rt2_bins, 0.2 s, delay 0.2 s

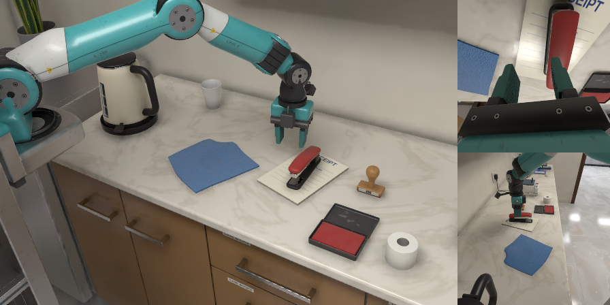R 692 -467 97, -3 1 -100, 20 -98 -2, 48. Camera -238 -956 786, 66 49 -57, 55 -83 -7

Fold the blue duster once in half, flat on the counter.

0 128 161 124 133 130 165 148
